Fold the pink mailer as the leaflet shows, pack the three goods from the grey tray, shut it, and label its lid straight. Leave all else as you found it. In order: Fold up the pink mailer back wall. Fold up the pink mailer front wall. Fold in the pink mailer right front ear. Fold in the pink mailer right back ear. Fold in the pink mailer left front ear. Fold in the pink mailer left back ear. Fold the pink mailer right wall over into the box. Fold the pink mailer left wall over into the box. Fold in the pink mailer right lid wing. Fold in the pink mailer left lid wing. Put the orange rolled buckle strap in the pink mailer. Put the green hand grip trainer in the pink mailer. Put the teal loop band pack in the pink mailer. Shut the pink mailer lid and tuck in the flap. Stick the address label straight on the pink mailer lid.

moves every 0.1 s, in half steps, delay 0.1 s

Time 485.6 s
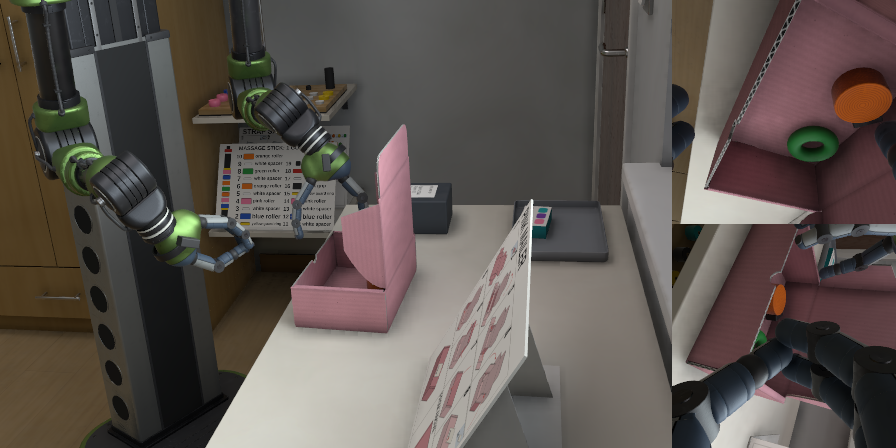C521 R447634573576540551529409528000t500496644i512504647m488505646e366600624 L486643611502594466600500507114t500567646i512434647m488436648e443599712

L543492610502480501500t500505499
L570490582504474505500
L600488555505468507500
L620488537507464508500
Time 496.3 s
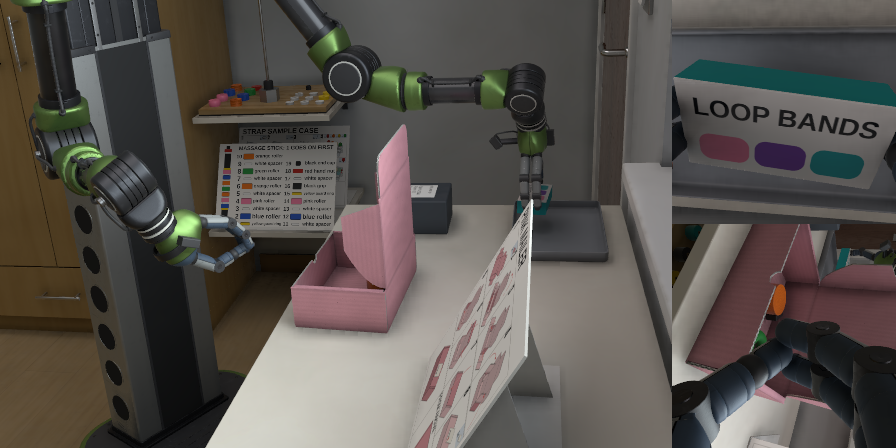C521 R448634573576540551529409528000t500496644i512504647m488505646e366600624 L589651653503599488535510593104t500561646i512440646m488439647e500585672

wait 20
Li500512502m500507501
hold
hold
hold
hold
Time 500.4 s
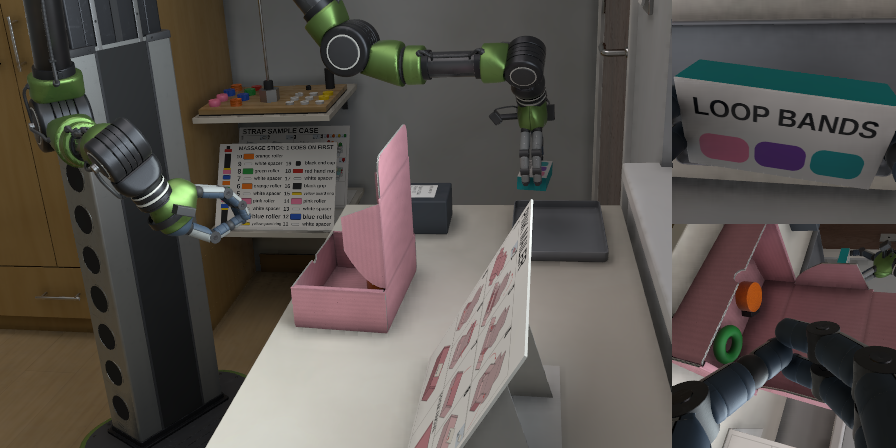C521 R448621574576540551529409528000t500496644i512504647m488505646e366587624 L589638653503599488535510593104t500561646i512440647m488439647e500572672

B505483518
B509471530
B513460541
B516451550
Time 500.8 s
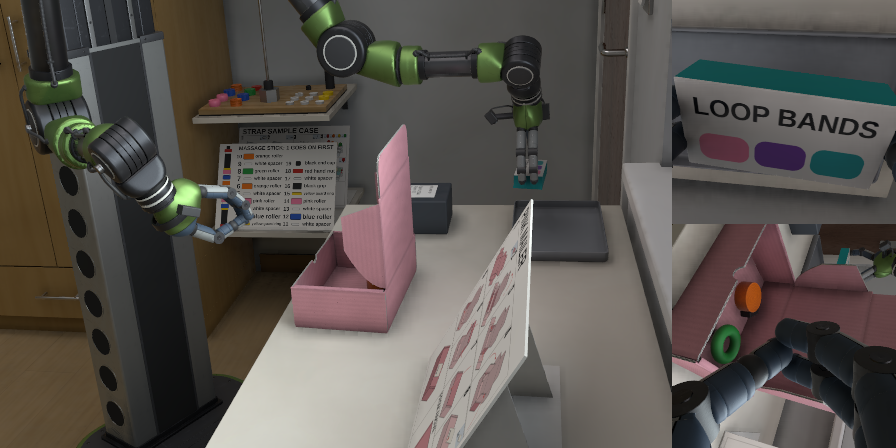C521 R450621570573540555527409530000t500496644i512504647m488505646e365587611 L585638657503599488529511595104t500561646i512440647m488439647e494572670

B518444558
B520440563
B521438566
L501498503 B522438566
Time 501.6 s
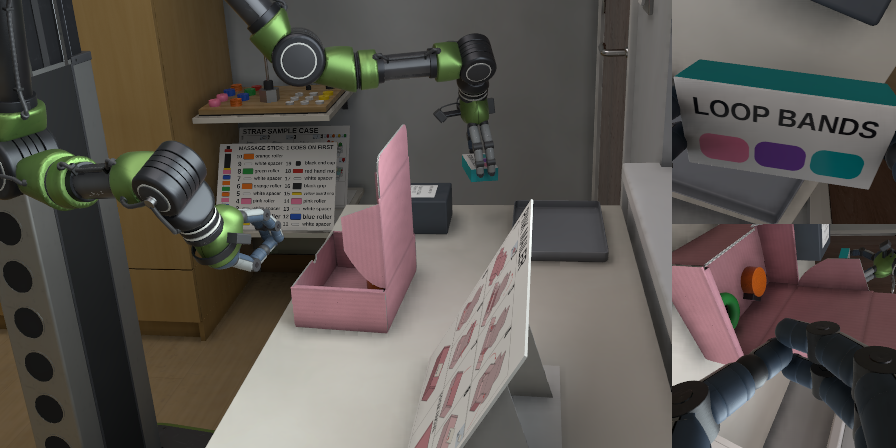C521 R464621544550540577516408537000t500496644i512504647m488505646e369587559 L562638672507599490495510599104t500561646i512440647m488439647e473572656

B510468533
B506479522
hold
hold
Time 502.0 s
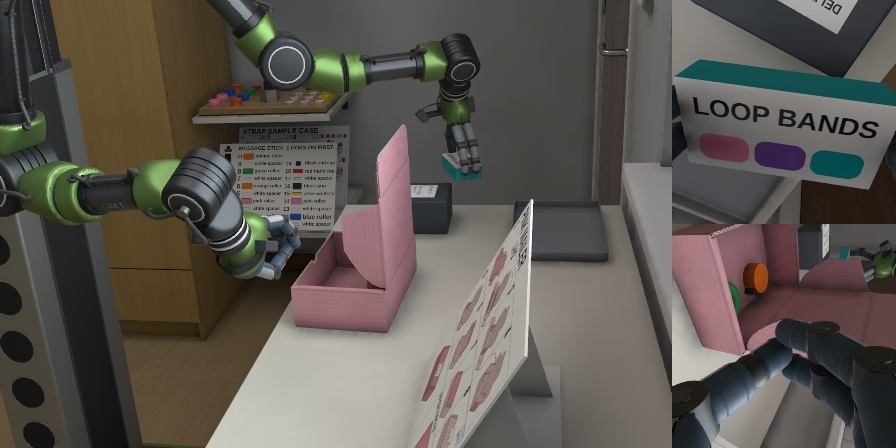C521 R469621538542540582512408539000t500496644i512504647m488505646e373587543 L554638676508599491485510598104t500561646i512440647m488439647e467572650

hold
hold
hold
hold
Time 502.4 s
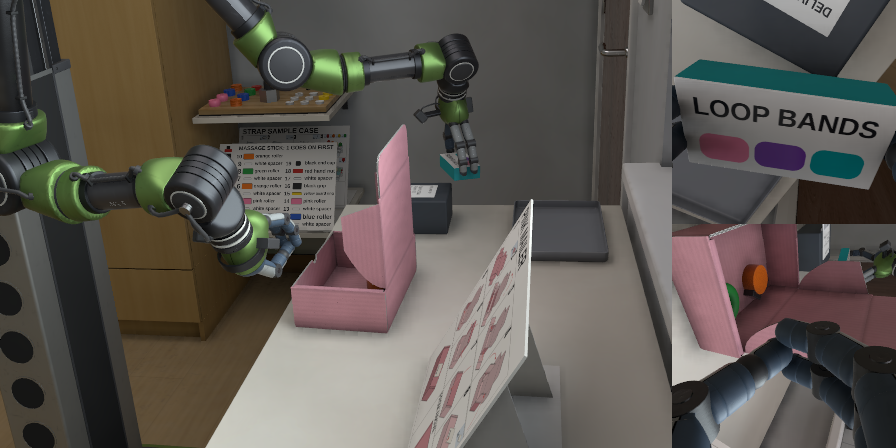C521 R469621539542540582511409539000t500496644i512504647m488505646e373587543 L554638677508599491485511598104t500561646i512440647m488439647e467572650

hold
hold
hold
Li500513502m500506501
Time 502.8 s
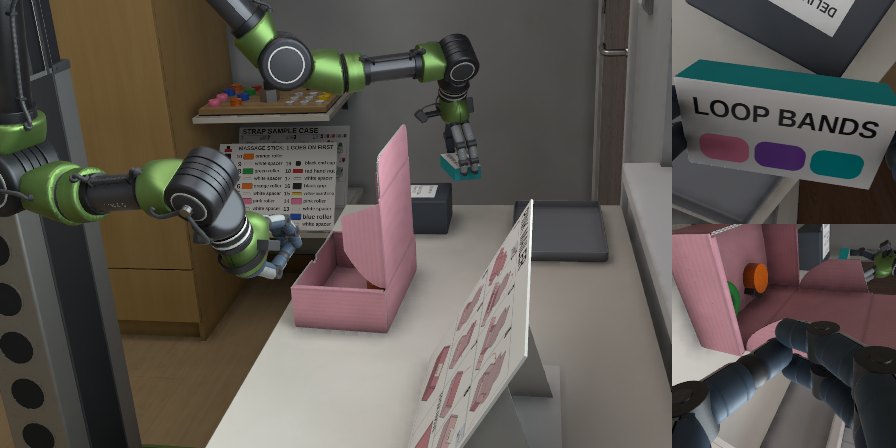C521 R470621538542540582511409539000t500496644i512504647m488505646e373587543 L554638676508599491485510598104t500561646i512440647m488439647e467572650

hold
hold
hold
L455498481500508500500
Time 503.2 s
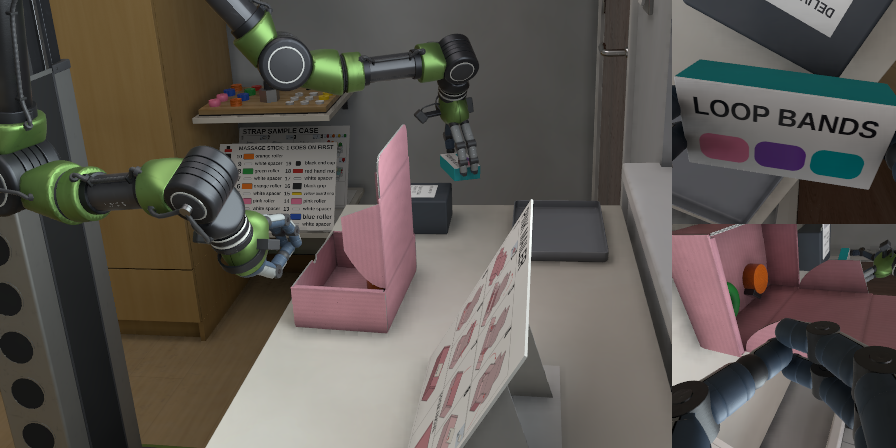C521 R470621538542540582511409539000t500496644i512504647m488505646e373587543 L554638676508599491485510598104t500561646i512440647m488439647e467572650

L412500465500516500500
L378502451500522500500
L375500449500524500500
L376500447500524500500
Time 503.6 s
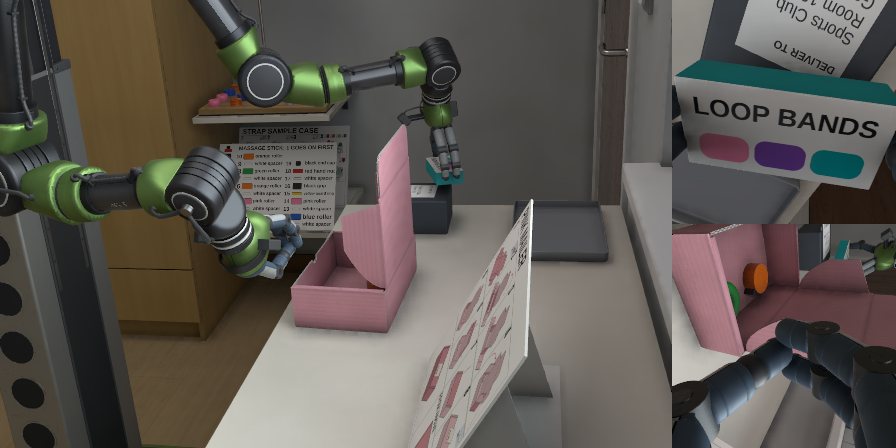C521 R470621538542540582511409539000t500496644i512504647m488505646e373587543 L542638672508599490492510599104t500561646i512440647m488439647e453580647

L380502444500524500500
L391502433500524500500
L401502420500524500500
L411502407499524502500
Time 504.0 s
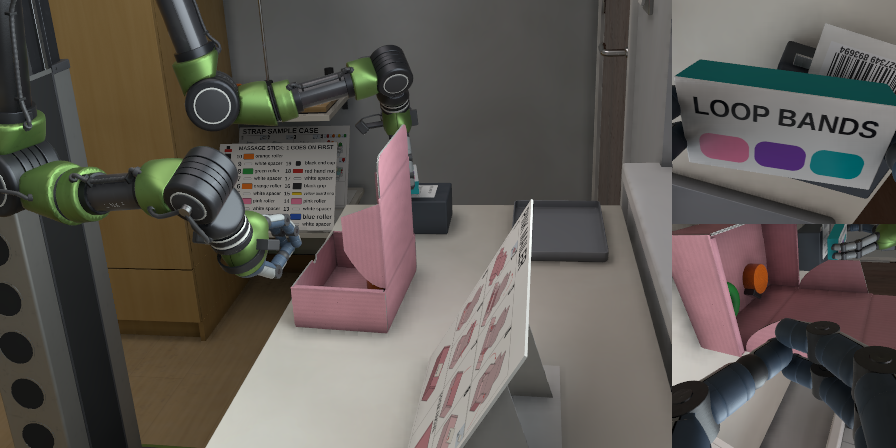C521 R470621538542540582511409539000t500496644i512504647m488505646e374587543 L521639662507599490507510599104t500561646i512440647m488439647e430588642

L416502398499524502500
L419502396499524502500
L423502393498522499500
L431504388498518499500
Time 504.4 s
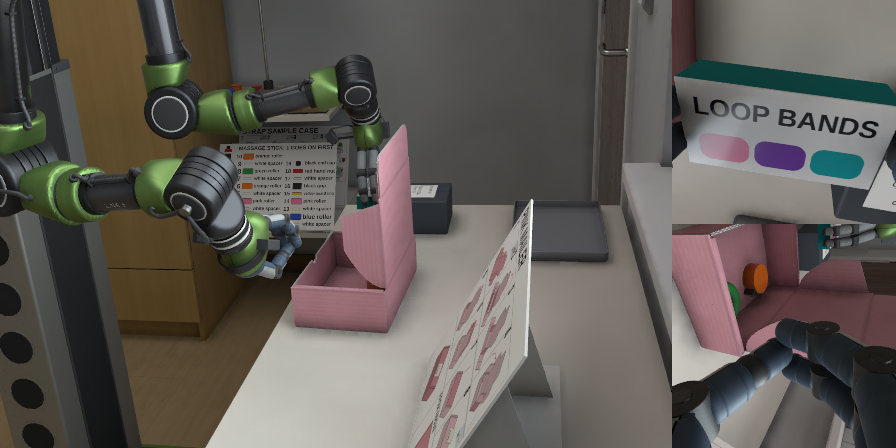C521 R469621538542540582511409539000t500496644i512504647m488505646e374587543 L504639642504599489524509597104t500561646i512440647m488439647e410589642

L440502384
L450502379497506501500
L458502377
L464504375499500502500
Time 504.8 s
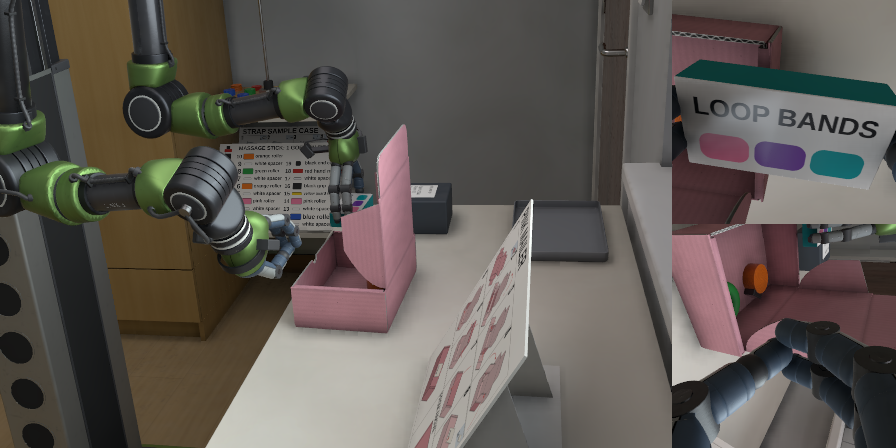C521 R469621538542540582511409539000t500496644i512504647m488505646e374587543 L494640624504599489530509595104t500561646i512440647m488439647e406589644

L468508380
L479514405
L491518435497498501500
L500514468
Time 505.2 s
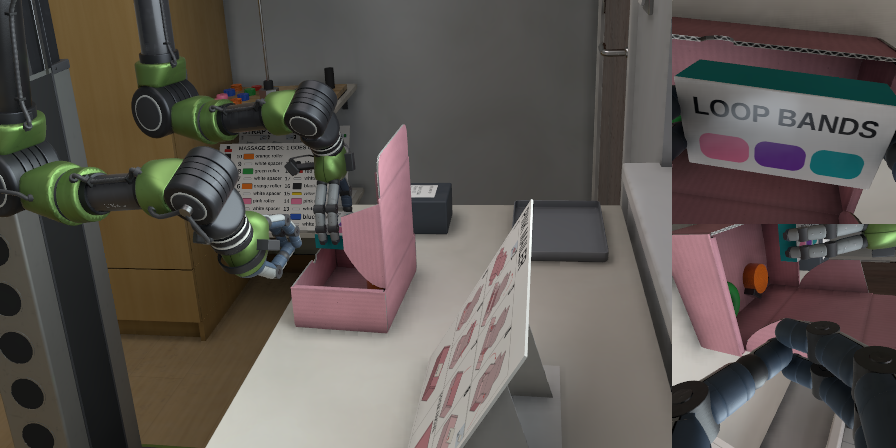C521 R470621538542540582511409539000t500496644i512504647m488505646e374587543 L488641603504599489530509595104t500561646i512440647m488439647e411589643

hold
L499502497
hold
hold
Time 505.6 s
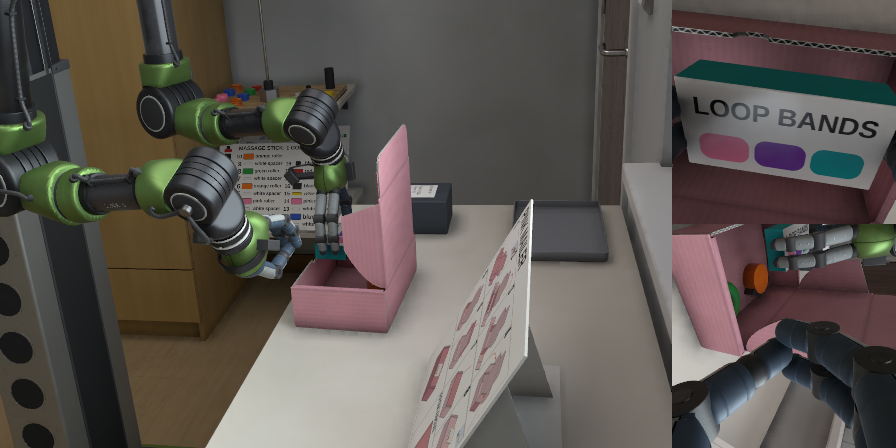C521 R469621538542540582511409539000t500496644i512504647m488505646e374587543 L488643599504599488529510595104t500561646i512440647m488439647e413589642

L500498500
hold
hold
L499530502
L500562500
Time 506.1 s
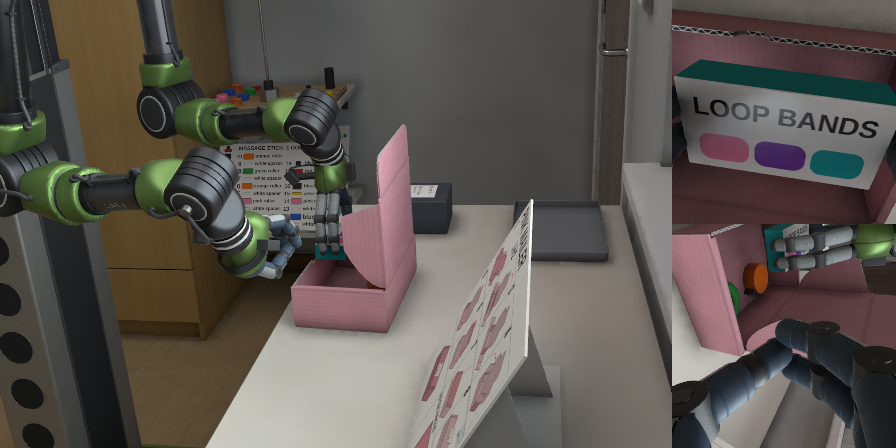C521 R470621538542540582511409539000t500496644i512504647m488505646e374587543 L488645599504599488529510595104t500561646i512440647m488439647e413589642

L499582502
L498578499
L497564501
L497550501
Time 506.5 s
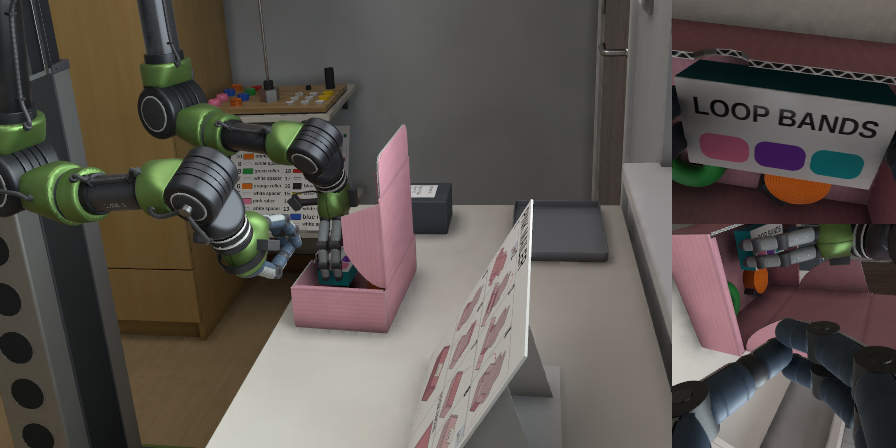C521 R470621538542540582511409539000t500496644i512504647m488505646e374587543 L488659599503599488529510595104t500561646i512440647m488439647e414589641

L499534502
L499522502
hold
hold
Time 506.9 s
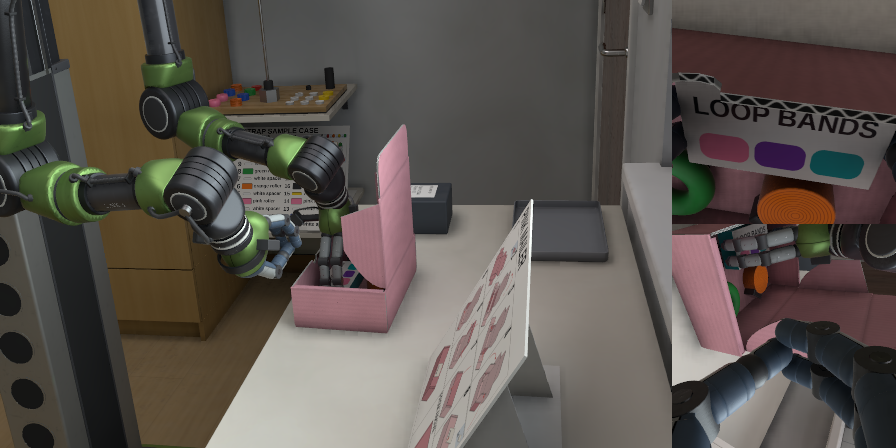C521 R470621538542540582511409539000t500496644i512504647m488505646e374587543 L488664599504599488529510595104t500561646i512440647m488439647e414589641

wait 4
Lm500505501
Lt500494501i500506501m500502500
Lt500501500i500499500m500499500
Lt500502500i500498500m500499500
Lt500503500i500498500m500498500
Lt500503500i500497500m500496500
Lt500506500i500495500m500495500
hold
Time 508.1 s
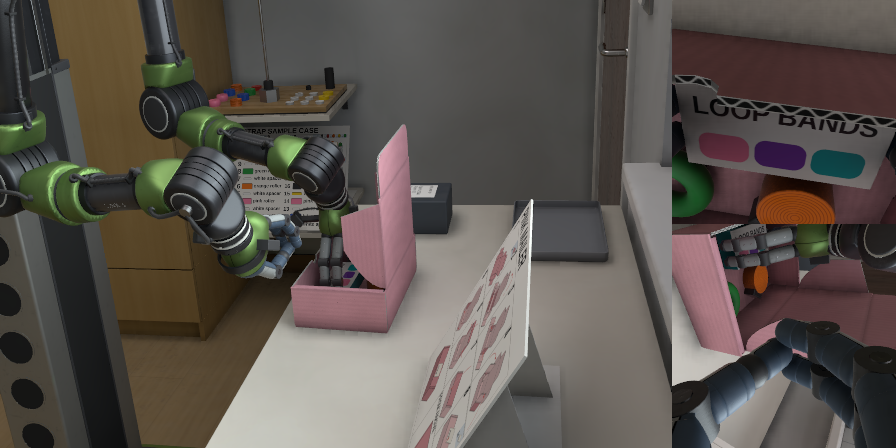C521 R470621538542540582511409539000t500496644i512504647m488505646e374587543 L488664599504599488529510595112t500565645i512436647m488435647e414589641

Lt500503500
Li500499500
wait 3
L497488501
L497472501
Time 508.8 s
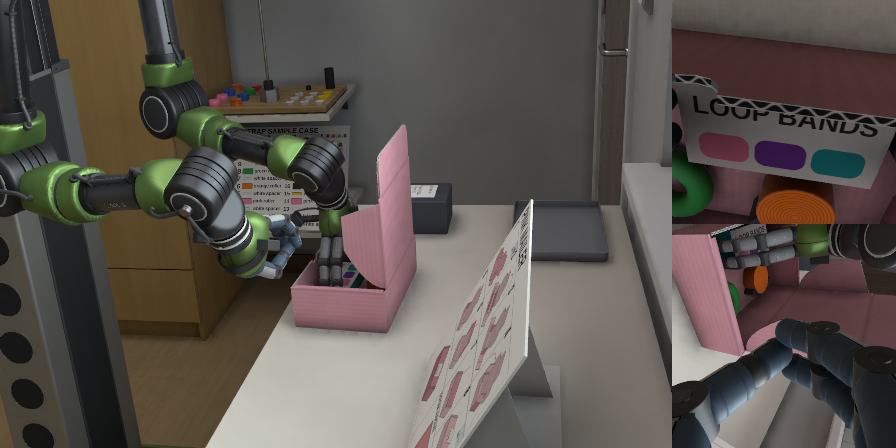C521 R470621538542540582511409539000t500496644i512504647m488505646e374587543 L488664599504599488529510595120t500569645i512432647m488432647e414589641

L498444499
L500418500
L500420500
L497450501
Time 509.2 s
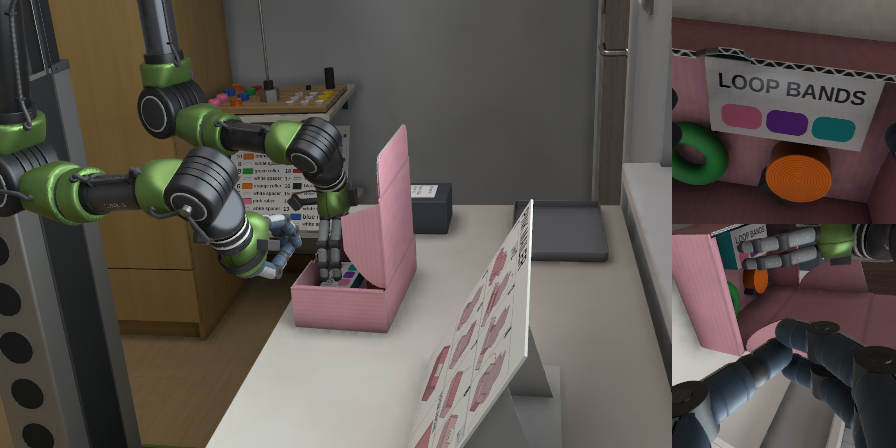C521 R470621538542540582511409539000t500496644i512504647m488505646e374587543 L488653599504599488529510595120t500569645i512432647m488432647e413589641

hold
hold
hold
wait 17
L489472498500490488500t500497500i500502500m500502500
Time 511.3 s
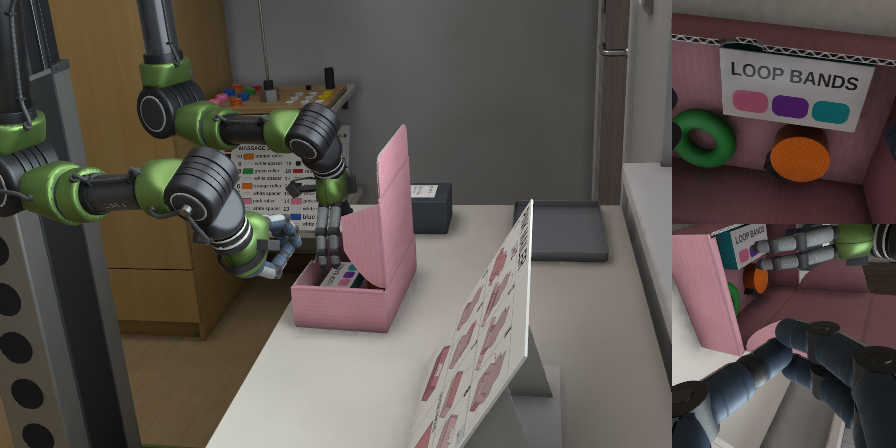C521 R470621538542540582511409539000t500496644i512504647m488505646e374587543 L488649599504599488529510595120t500569645i512432647m488432647e413589642

L481446496497480477500t500489500i500511500m500511500
L476432493490472473500t500488500i500512500m500512500
L479438492482470478500t500488500i500511500m500511500
L485450489474470485500t500488500i500511500m500511500
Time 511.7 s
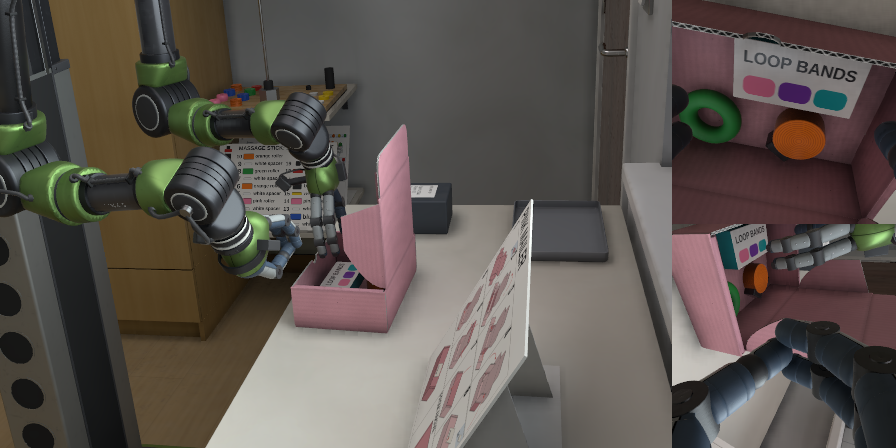C521 R470621538542540582511409539000t500496644i512504647m488505646e374587543 L486642598515598487521510597103t500561646i512441647m488440647e409589645

L490460490468470491500t500488500i500512500m500512500
L494464487465470493500t500488500i500512500m500512500
L491466488465470496500t500495500i500505500m500505500
L492464486464470498500t500493500i500505500m500505500
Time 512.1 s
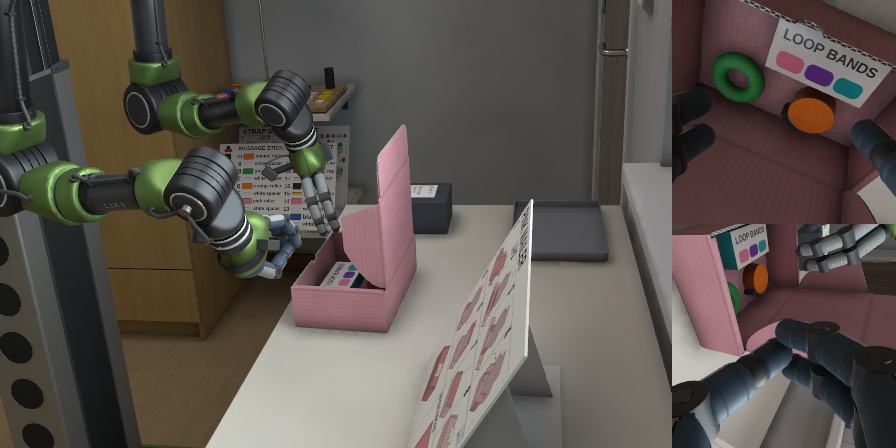C521 R470621538542540582511409539000t500496644i512504647m488505646e374587543 L484634596526593474504526596076t500547646i512454647m488453647e405588649

L490464485466470499500t500497500
L490462485465470501500t500496500i500505500m500505500
L490462485467470502500t500492499i500507500m500507500
L490460485467470502500t500499500i500503500m500503500
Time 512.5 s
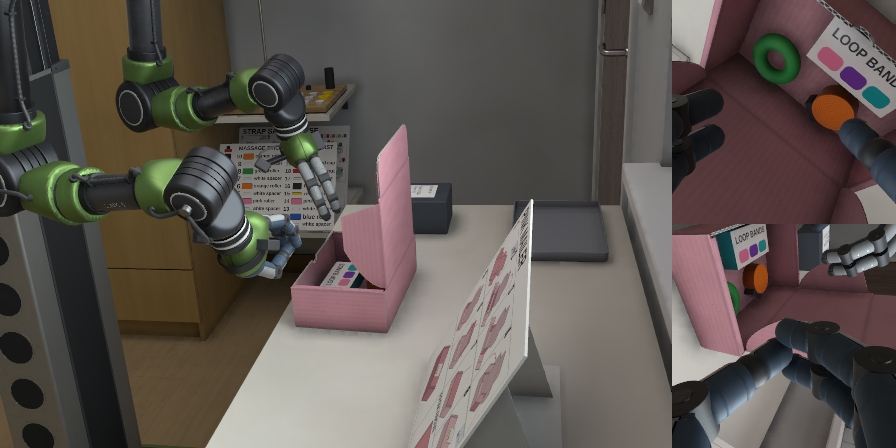C521 R469621538542540582511409539000t500496644i512504647m488505646e374587543 L483627592533586460486546588066t500542646i512458647m488458647e401587652

L494460483469470501500i500501500m500501500
L499458481472468500500i500499500
L507458481475468499500
L515456478479468497500
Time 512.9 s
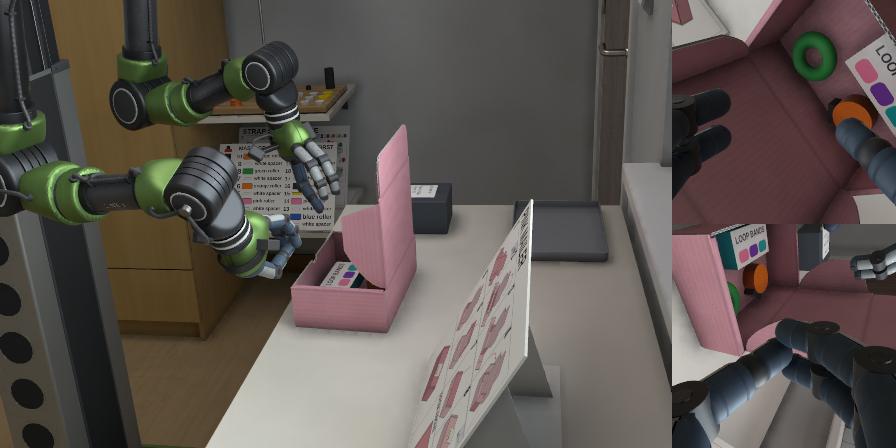C521 R469621538542540582511409539000t500496644i512504647m488505646e374587543 L483619589543576451468563571061t500540646i512461647m488461647e398587653

L522454478481470493500
L525454477480470491500
L526456478479470488500
L526458478478470485500
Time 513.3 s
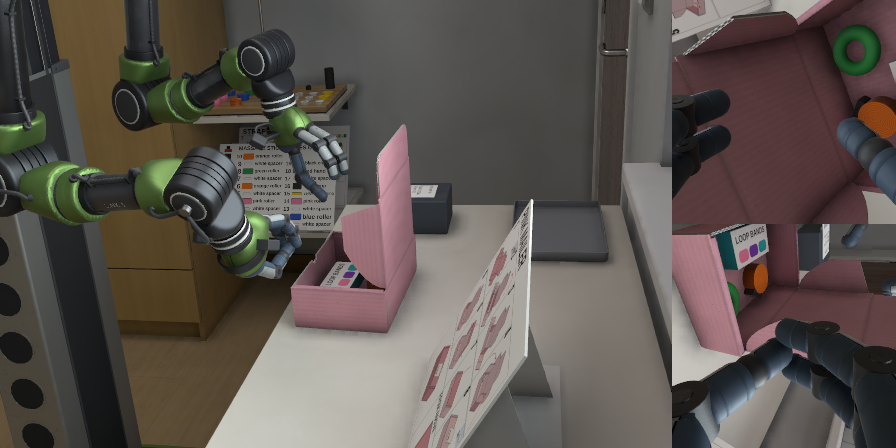C521 R469621538542540582511409539000t500496644i512504647m488505646e374587543 L486612585553570452460571558062t500540646i512461647m488461647e399587653

L526458478478470483500
L524460479476470482500
L525462477477470480500
L529466478477470480500
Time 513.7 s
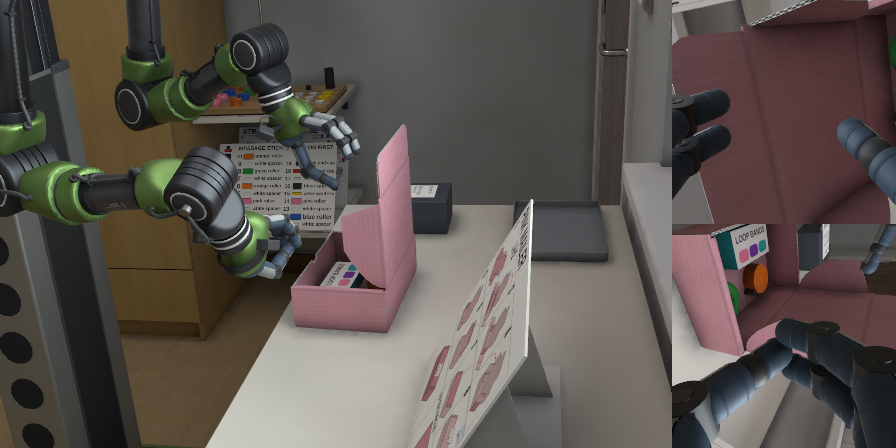C521 R469621538542540582511409539000t500496644i512504647m488505646e374587543 L492604581568557454458582539062t500540646i512461647m488461647e400587653

L536470477478470478500
L548482477479468476500
L558494476483470474500
L559504478486474476500
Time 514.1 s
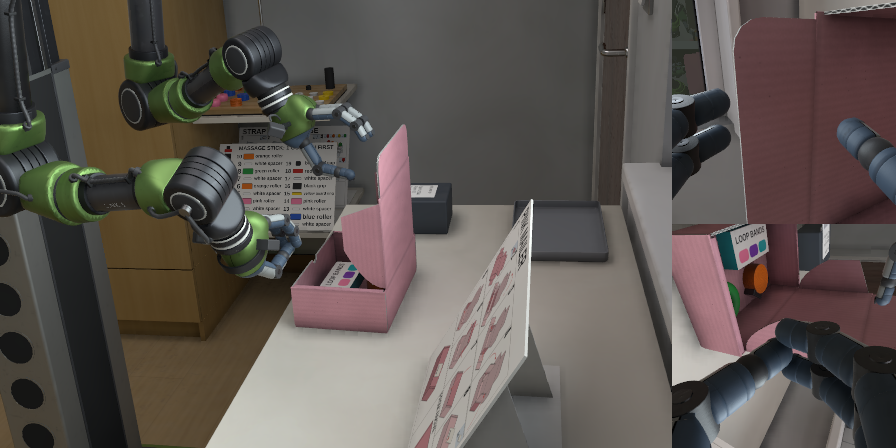C521 R469621538542540582511409539000t500496644i512504647m488505646e374587543 L500599577585539464465592517062t500540646i512461647m488461647e403588652

L547506483489480482500
L528504491494488490500
hold
hold
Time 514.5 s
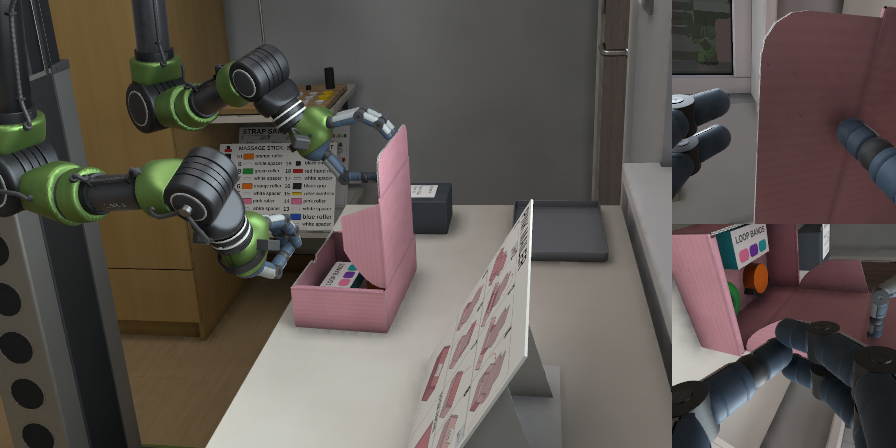C521 R470621538542540582511409539000t500496644i512504647m488505646e374587543 L508600574591529472472596509062t500540646i512461647m488461647e406588650

hold
hold
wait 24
R506502501500498500500
R540512502503492502500
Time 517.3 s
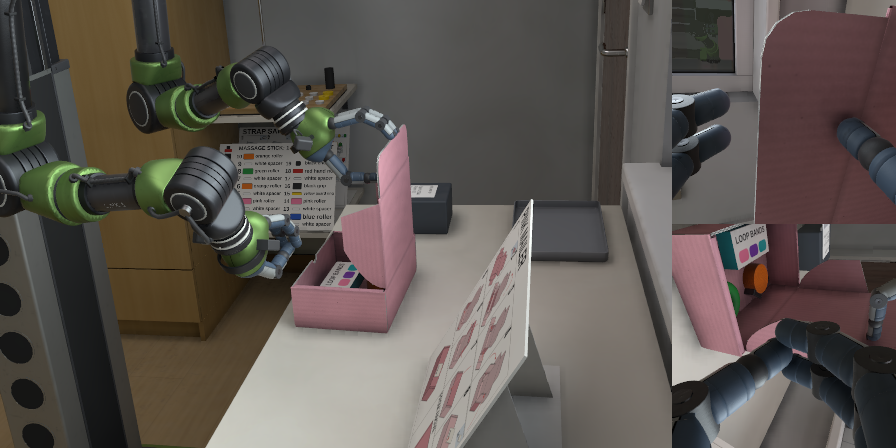C521 R470621538542540582511409539000t500496644i512504647m488505646e374587542 L508599574592529472473596509062t500540646i512461647m488461647e406588650

R580526505507484504500
R610534506510478506500 L500500500
R620538504509476508500
R622538505509476508500
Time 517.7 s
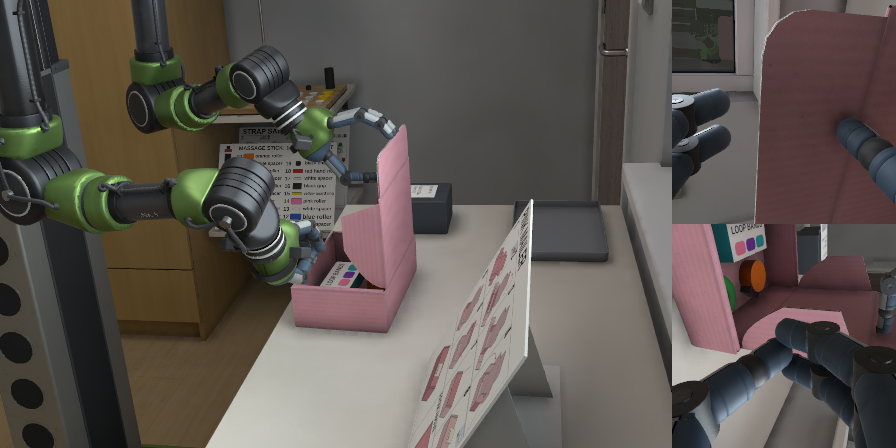C521 R481625539534537586510407536000t500496644i512504647m488505646e386589535 L508599574592529472473596509062t500540646i512461647m488461647e406588650

R619538506509476508500
R614536510508476507500
R607536518508478507500
R587528546504484505500
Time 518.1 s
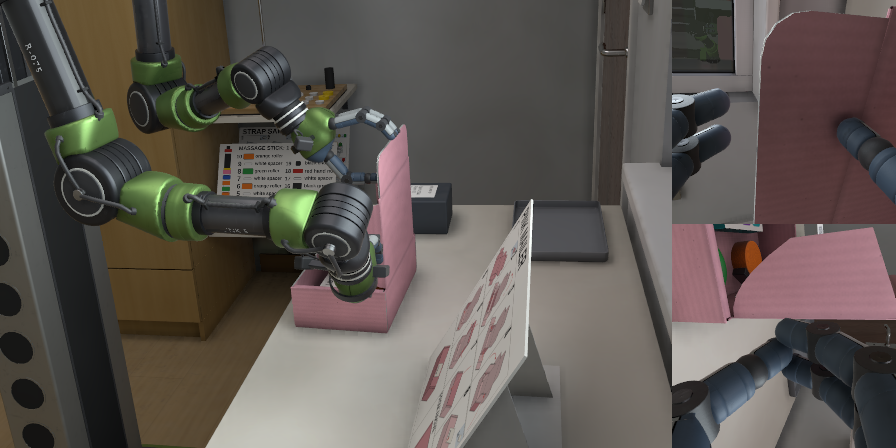C521 R502632540518533593509405531000t500496644i512504647m488505646e414586524 L508600574592529472473596509062t500540646i512461647m488461647e406588650

R561522574502492504500
R539516601
R526512612500500500500 L496496502500500500500
R518508601
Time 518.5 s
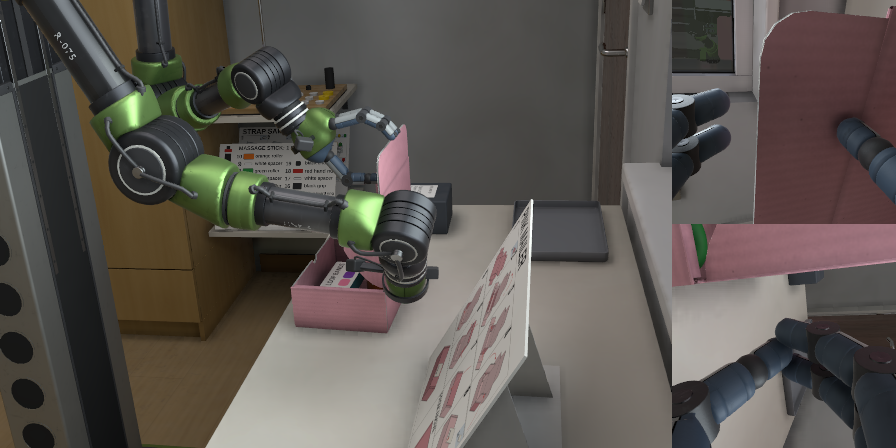C521 R516636551510530595509405529000t500496644i512504647m488505646e430579523 L509600574592529472473596509062t500540646i512461647m488461647e406588650

R511506578 L500502500
R502504545 L501518498
R492502521 L504534498
R486500508 L503540499
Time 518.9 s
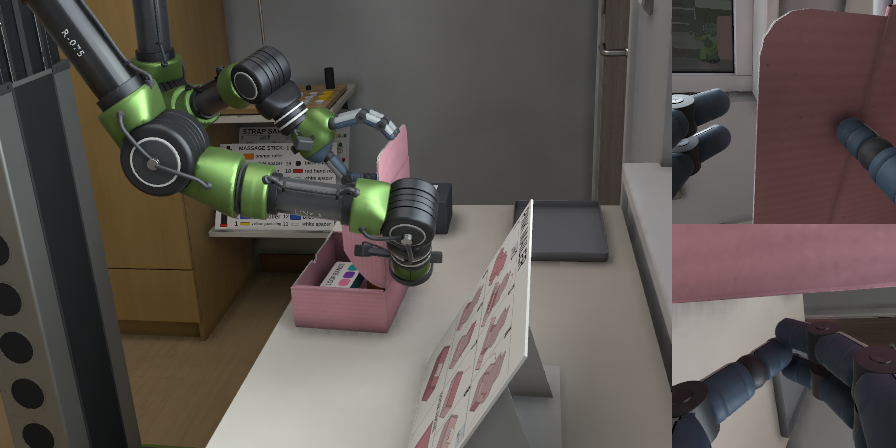C521 R518638566510530595509405529000t500496644i512504647m488505646e432579528 L509600574592529472472596509062t500540646i512461647m488461647e406588650

R484498504 L503534499
R486498504 L497522501498500492500
L495512501494500483500
L492508502493500475500
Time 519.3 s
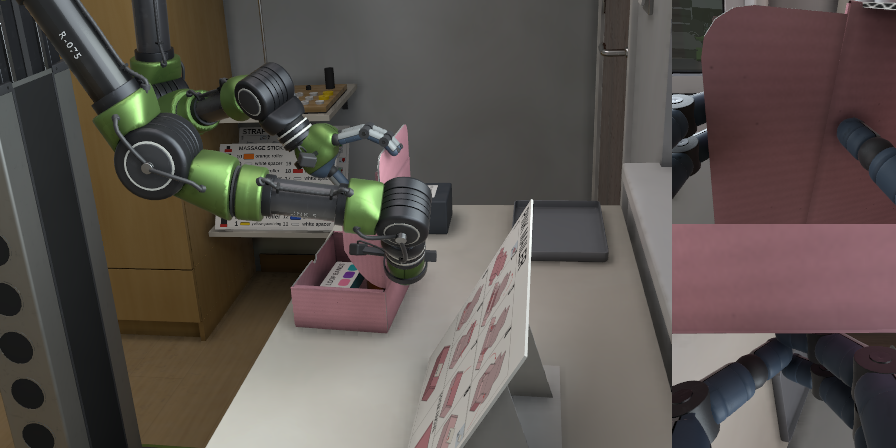C521 R516638567510530595509405529000t500496644i512504647m488505646e429580529 L509607574592526472475596508063t500540646i512460647m488460647e405588652

L492508502491500472500
R497498501 L490508506490500469500
L485510505489500466500i500503500
R496498500 L481512505489500463500t500501500m500503499
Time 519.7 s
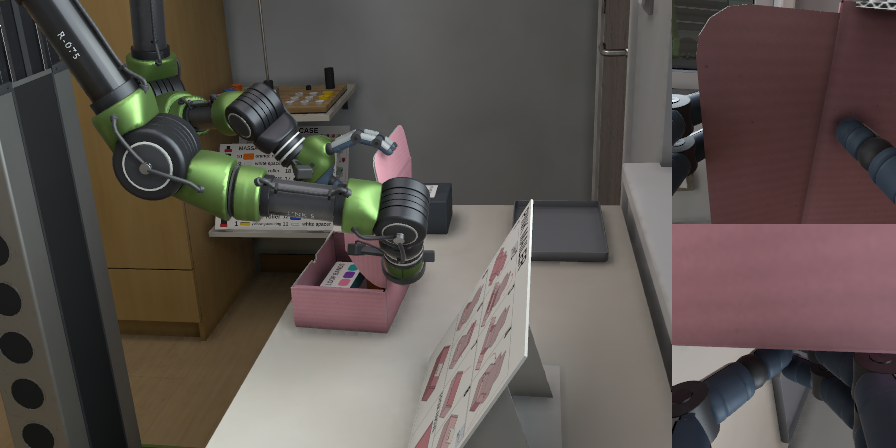C521 R516638567510530595509405529000t500496644i512504647m488505646e429580529 L508607574595511472489599503064t500540645i512459647m488459647e402587656

L480512507490500462500
R497498501 L481514505490502464500t500502500i500504499m500504499
R497498501500498500500 L484514504490502469500m500504500
L487512502491502472500t500503501i500505499m500504500
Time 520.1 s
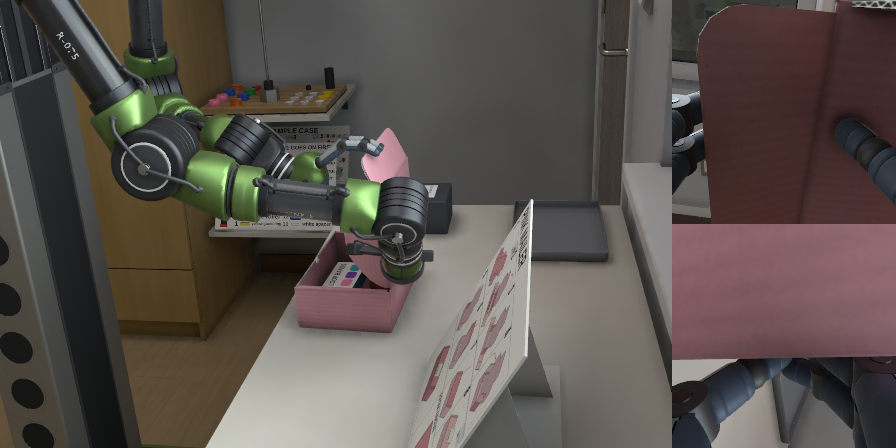C521 R515638567510530595509405529000t500496644i512504647m488505646e429581529 L505609575595487472512599497062t500539645i512459647m488459646e400586661

L489514503491500472500
L492514502491500472500t500504501m500505500
L493516500493500473500t500505501
L495518501493500473500i500505500
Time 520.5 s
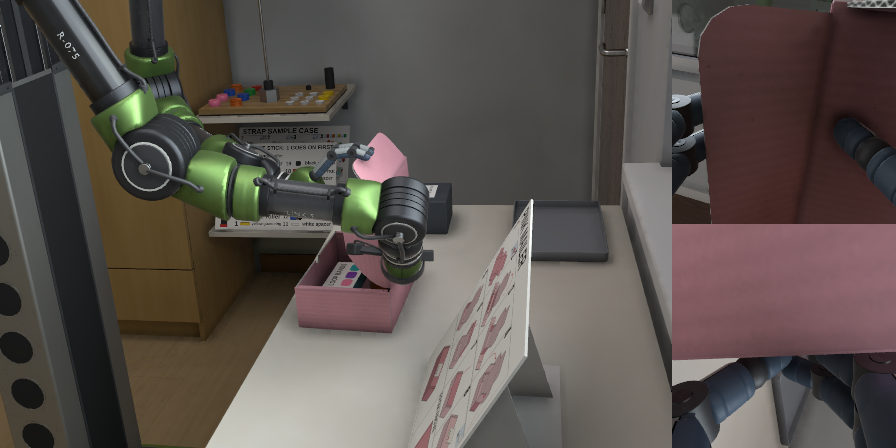C521 R515638567510530595509405529000t500496644i512504647m488505646e429580529 L503610576592471472528596492061t500538645i512460646m488460646e401586661

R500500500 L497520501492500474500t500505500
R500500500500502500500 L497526501491500472500t500505500
L497534501491500472500
R497500501 L492542502493500475500t500504500m500505500
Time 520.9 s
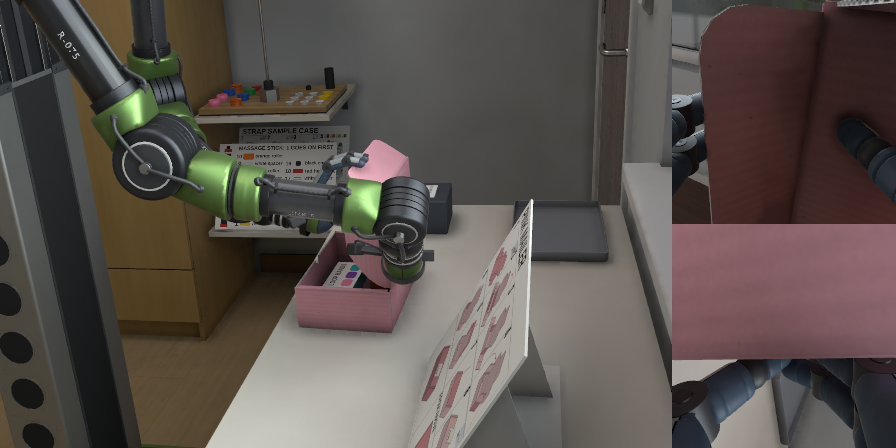C521 R515638567510530595509405529000t500496644i512504647m488505646e429580529 L502613576587458474541591488063t500541646i512460646m488460647e403587658

R494500503 L486548504496502484500
R489498503500498500500 L478550506501502503500t500501500i500503500m500503500
R488496505499496502500 L473548507505500519500t500494500i500504500m500504500
R488496505494496503500 L468542512511498534500t500490499i500507499m500506499
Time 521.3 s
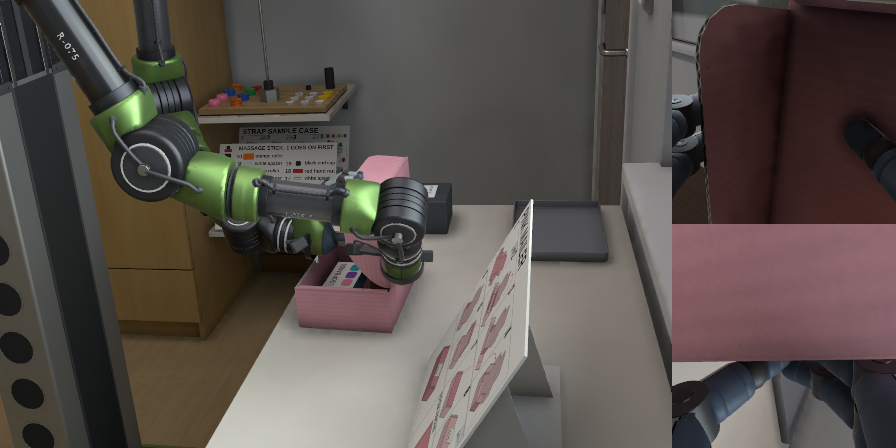C521 R515638567510530595509405529000t500496644i512504647m488505646e428581529 L501620576582448475549586485066t500544646i512460646m488461647e406588654

R488496505488496505500 L465534512513500542500t500486498i500510499m500510499
R485494505483496506500i500498499 L461524512512500546500t500501500i500501500m500501500
R484494507482494508500 L458520513512500546500i500499500m500499500
R483496509479494509500 L455518513514500547500
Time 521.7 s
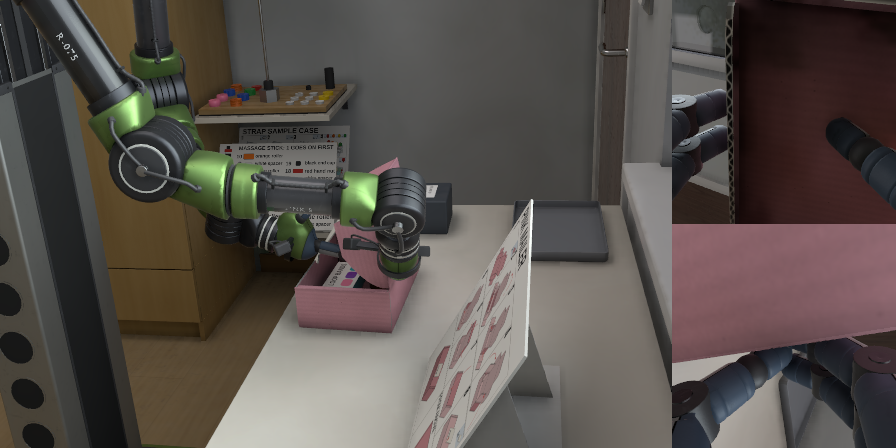C521 R513637568507536593511407535000t500496645i512504647m488505646e427581530 L495627578591470473529595492053t500533645i512463646m488463646e403586662

R482498508476494509500 L453518514514500547500
R479498509474498508500 L451516513514500547500i500502500m500502500
R476500509475500507500 L453516514514500547500
R476500509476502505500 L454518512514502547500i500504501m500504500
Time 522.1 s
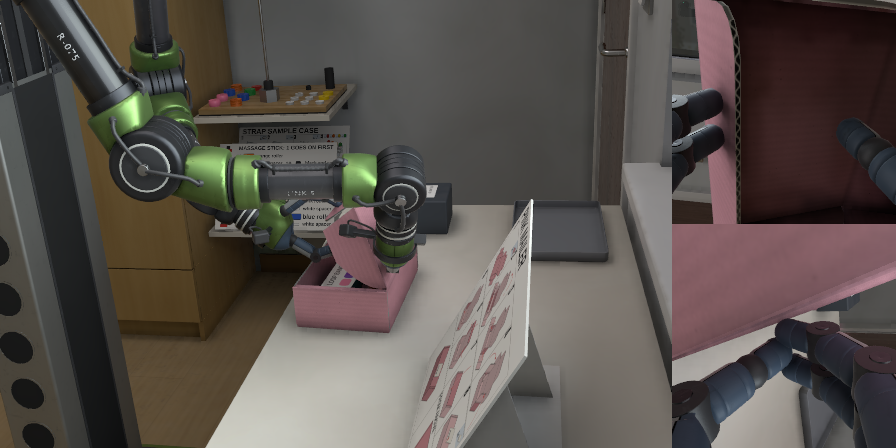C521 R510637569502549587515414548000t500496644i512504647m488505646e426582532 L487631580596499472501600500065t500540646i512458646m488458646e402583670

R476504509476504505500 L456518512514500547500
R475506511474504506500 L456520512514500547500i500505501m500505500
R478508510475504504500 L460520509512500546500i500506500m500505500
R481506510482502503500 L473516507509500533500m500505500
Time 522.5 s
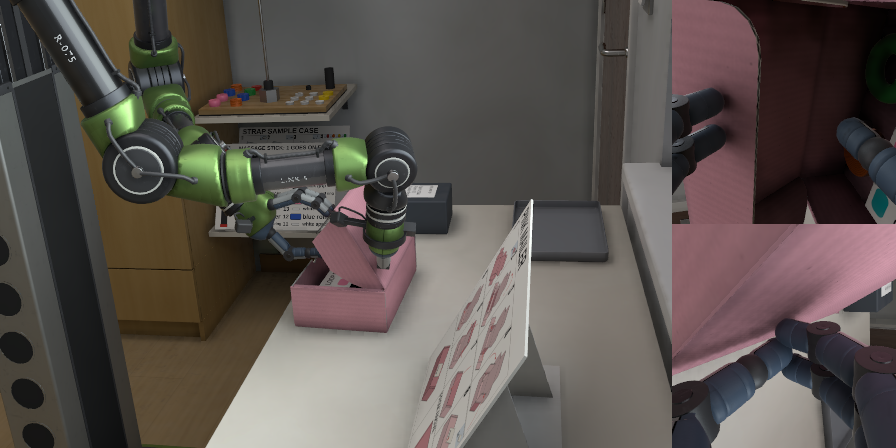C521 R507638570503562579518422560000t500496644i512504647m488505646e423583534 L479635583592528473473596508064t500540646i512458647m488459647e400582674

Li500505500
L496504500i500504500
hold
Lm500499500
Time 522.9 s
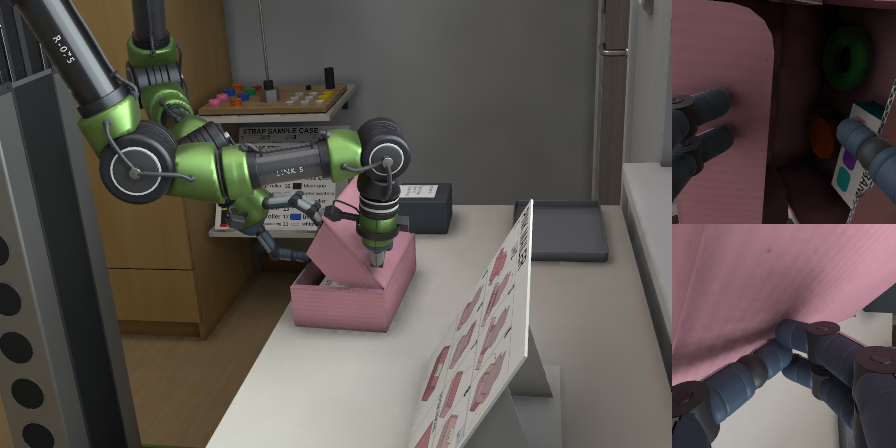C521 R505638571503568573520428566000t500496644i512504647m488505646e421584535 L476637584587541474461591512060t500540646i512462647m488463647e400582674

L501500498
Li500502500m500498500
hold
R494504503497500501500 L496506500502500508500i500501500m500497500
R487508506487500502500 L484518504507500520500
R481514510483502502500 L474532506508500526500m500497501
